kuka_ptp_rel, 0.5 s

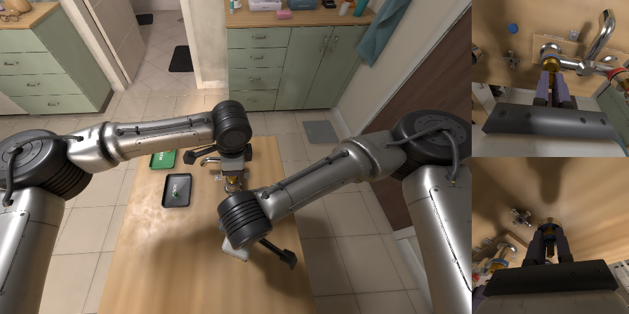R joints 94 20 -100 132 87 -80 -134, 313 -23 102, 0 0 -100, -91 41 0, 21. L joints 92 16 -91 97 92 -90 -8, 487 -11 144, -1 0 -100, 100 1 -1, 10. Torso joints 300. Base. Camera 231 -4 587, 55 -4 -83, -6 -100 0

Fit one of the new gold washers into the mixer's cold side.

R: GRIP(0.7)
L: PTP_REL {A1 -0.91, A2 -0.06, A3 -0.55, A4 -0.10, A5 -0.96, A6 0.68, A7 -0.03}
L: GRIP(0.5)
